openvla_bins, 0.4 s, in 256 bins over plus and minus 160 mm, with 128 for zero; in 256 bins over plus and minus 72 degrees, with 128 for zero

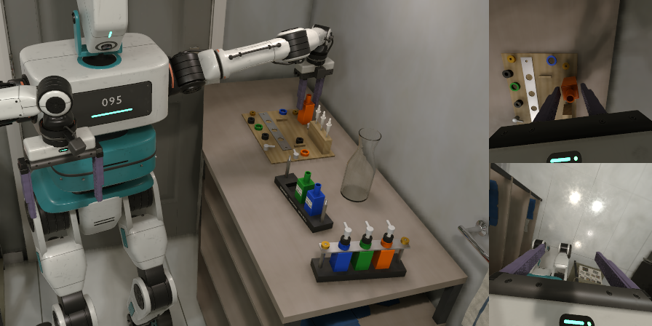R -378 84 1242, -10 81 58, -87 22 -45, 128. L 220 -205 2048, -10 81 58, 88 -19 42, 52. Base. Camera 1088, 10 -81 -58

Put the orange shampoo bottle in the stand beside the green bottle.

128 128 128 128 128 128 255 127 134 132 128 128 128 70 128 128 128
